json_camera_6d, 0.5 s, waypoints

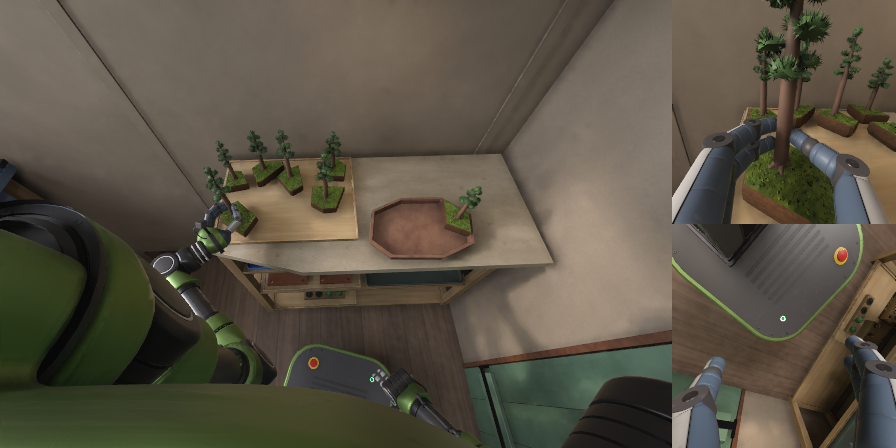R 188 585 931, -12 36 93, -57 -79 23, 126, tips 0 -75 146, 12 74 147, -12 74 147. L -326 -50 823, 16 -81 56, 99 14 -8, 11, tips 0 14 144, 12 -14 146, -12 -15 146. Camera 1626, 0 -51 -86
{"right": {"position": [0.188, 0.585, 0.931], "rotation": [-0.811, 0.502, -0.302, -0.573, -0.787, 0.230], "gripper": 0.126, "thumb": [0.000, -0.075, 0.146], "index": [0.012, 0.074, 0.147], "middle": [-0.012, 0.074, 0.147]}, "left": {"position": [-0.326, -0.050, 0.823], "rotation": [0.010, -0.568, -0.823, 0.987, 0.137, -0.083], "gripper": 0.011, "thumb": [0.000, 0.014, 0.144], "index": [0.012, -0.014, 0.146], "middle": [-0.012, -0.015, 0.146]}}

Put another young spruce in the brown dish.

{"right": {"position": [0.188, 0.585, 0.931], "rotation": [-0.811, 0.502, -0.302, -0.573, -0.787, 0.229], "gripper": 0.126, "thumb": [0.000, -0.075, 0.146], "index": [0.012, 0.074, 0.147], "middle": [-0.012, 0.074, 0.147]}, "left": {"position": [-0.323, -0.074, 0.787], "rotation": [0.009, -0.570, -0.822, 0.988, 0.132, -0.081], "gripper": 0.000, "thumb": [0.000, -0.001, 0.138], "index": [0.012, -0.002, 0.142], "middle": [-0.012, -0.002, 0.141]}}
